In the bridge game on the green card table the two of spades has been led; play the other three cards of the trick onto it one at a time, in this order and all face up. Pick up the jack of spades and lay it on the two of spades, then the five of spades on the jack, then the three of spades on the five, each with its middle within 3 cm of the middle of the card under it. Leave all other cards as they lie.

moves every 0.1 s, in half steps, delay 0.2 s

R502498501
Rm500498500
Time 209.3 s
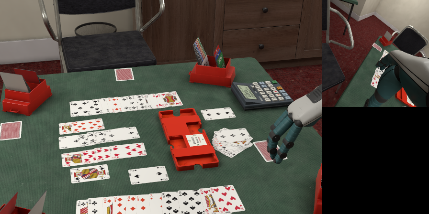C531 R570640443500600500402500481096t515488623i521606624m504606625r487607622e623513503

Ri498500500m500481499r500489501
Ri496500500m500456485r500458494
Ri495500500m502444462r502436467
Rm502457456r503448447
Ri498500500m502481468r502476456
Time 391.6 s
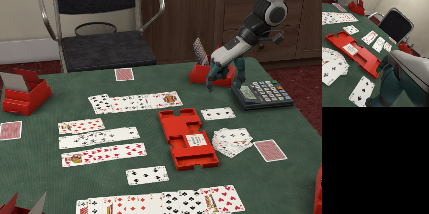C531 R544662552496600499404496471045t512506622i515588623m506544574r490540566e584518561

R501498498
hold
R503498497
R503498497
hold
R501498498
hold
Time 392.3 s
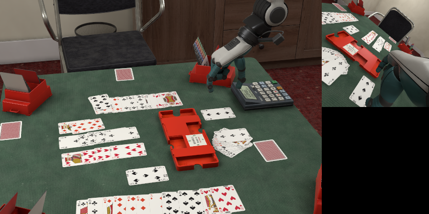C531 R544663552496600499404496471045t512506622i515588623m506544574r490540566e584518561

Rt501500500i505501503m500495501
Ri506503502m500499506
Ri506519497m499504511
Ri504519497m499504511
Ri503519496m499505511
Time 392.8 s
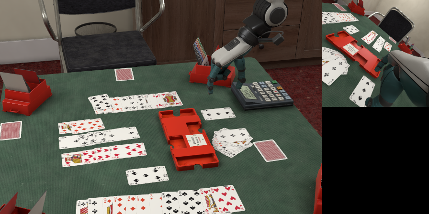C531 R544663552496600499404496471047t513506622i521594624m506542580r490540566e584518561

Ri503518493m500507510
Ri502517491m500508510
Ri501517490m500509510
Ri501516489m500510509
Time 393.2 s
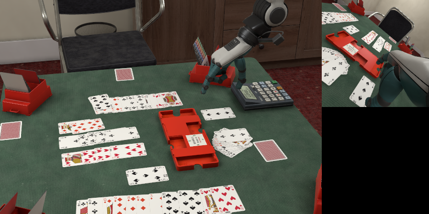C531 R544663552496600499404496471066t513506622i525622615m505552595r490540566e584518561

Ri501515488m500511509
Ri501512489m500512508
Rm500513507
Rm500514507
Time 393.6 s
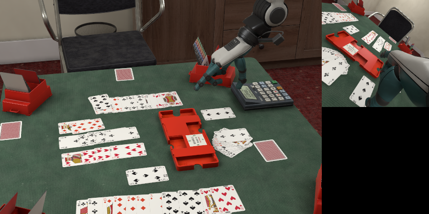C531 R544663552496600499404496471081t513505622i526639602m505563605r490540566e584518561

R501498498m499514506
R501510498m499512505
R500524500m500509504
R502536501m500507504
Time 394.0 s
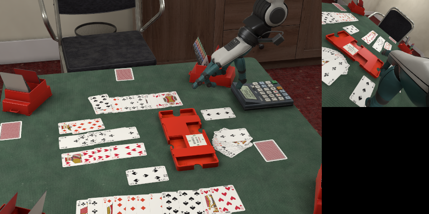C531 R544664552496600499404496471090t513506622i526642599m504580613r490540566e583519561

R500538500m500505504
R501534498501500498500m500505503
R501524498m500505503
R503512500m500505503
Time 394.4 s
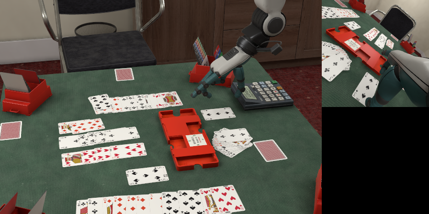C531 R544671552497600500404497471094t513505622i526642599m504588618r490540566e575526560

Rm500505503
Rm500505503
Rm500505502
Rm500504502
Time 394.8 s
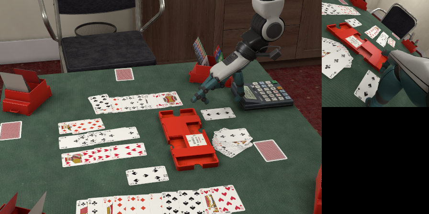C531 R544673553497600500404497471096t513505622i526642599m504595622r490540566e573528560

Rm500506502
Rm500506502
Rm500506501
hold
hold
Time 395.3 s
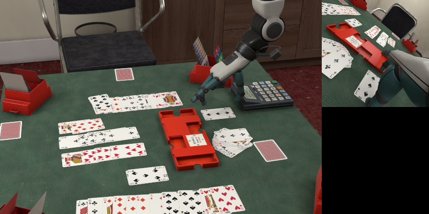C531 R544673553497600500404497471096t513505622i526642599m504603625r490540566e573528560

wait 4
R498508499500502500500
R497518497
R498524496
R500522497
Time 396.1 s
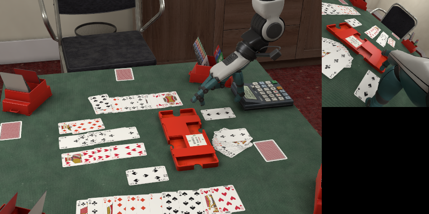C531 R543676552497600500404497472096t513505622i526642599m504605625r490540566e571530560

R501520498
R501514498
R503512500
R503510500
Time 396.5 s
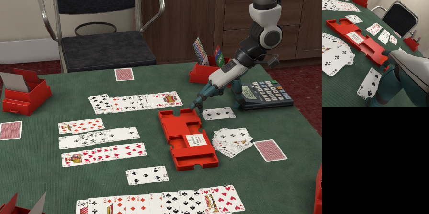C531 R543680552497600500404497472096t513505622i526642599m504605625r490540566e568534560

R503514500
R501520498
R503520500499500502500
R503520500m500500501
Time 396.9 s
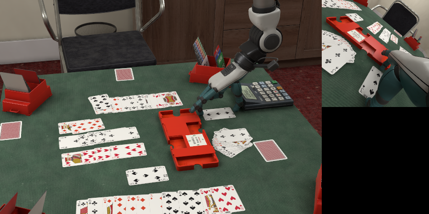C531 R543681552498600500404498472096t513504621i526642599m504605625r490540566e567536559

hold
Rm499500502
Rm499493502
Rm500484501
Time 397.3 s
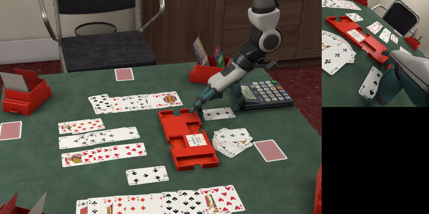C531 R543681552497600500404497472096t513503621i526642599m504604625r490540566e567536560

hold
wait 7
Rm500485501
Rm500484501
hold
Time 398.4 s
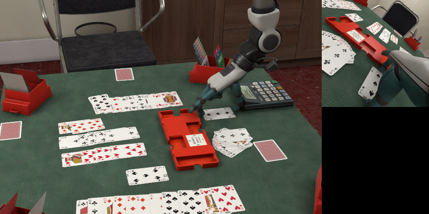C531 R542681552497600500404497472096t513502621i526642599m504598625r490540566e566536560

hold
hold
hold
hold
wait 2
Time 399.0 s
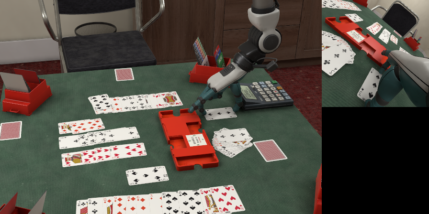C531 R542681552497600500404497472096t513502621i526642599m504592625r490540566e566536560

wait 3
R510520501
hold
hold
R510522501
hold
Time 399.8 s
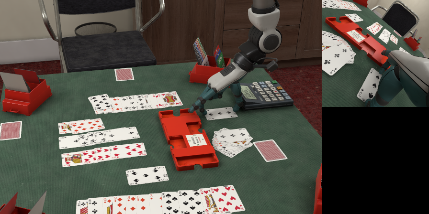C531 R542681552497600500404497472096t513503621i526642599m504592625r490540566e566536560

R511522502
hold
hold
R510522501
R511522502
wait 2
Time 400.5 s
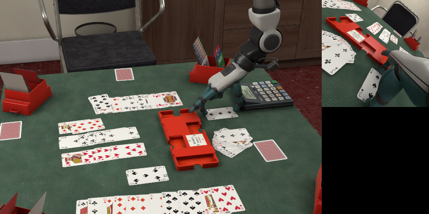C531 R543681552497600500404497472096t513504621i526642599m504592625r490540566e566536560

R510522501
hold
hold
Rm500485500
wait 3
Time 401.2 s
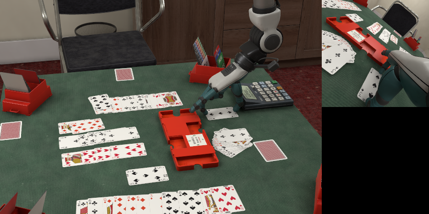C531 R543681552496600500404496472096t513505621i526642599m504590625r490540566e566536560

hold
hold
hold
hold
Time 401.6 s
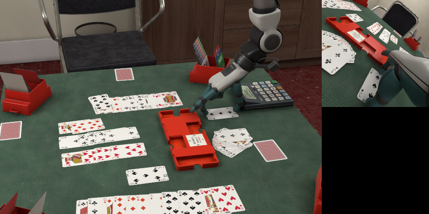C531 R543681552496600500404496472096t513504621i526642599m504590625r490540566e566536560

hold
hold
R511520502
hold
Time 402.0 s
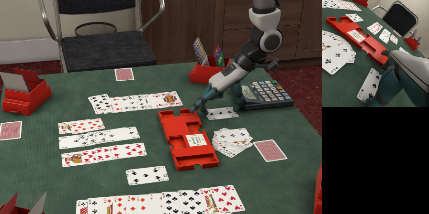C531 R543681552496600500404496472096t513504621i526642599m504590625r490540566e566536560

R511520502
R513520501
hold
R511518502
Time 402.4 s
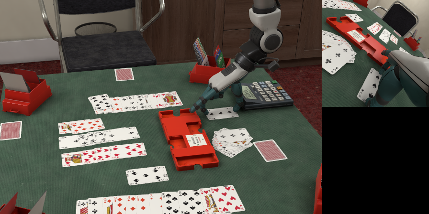C531 R543681552496600500404496472096t513505621i526642599m503590625r490540566e566536560

hold
hold
hold
hold
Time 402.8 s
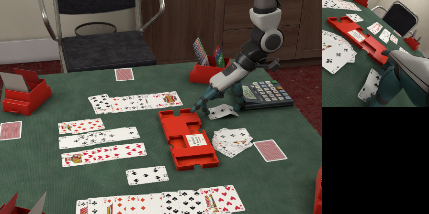C531 R544681552496600500404496472094t512506621i526642599m504587625r490540566e566536560

Rm500494500
Rm500486500
hold
hold
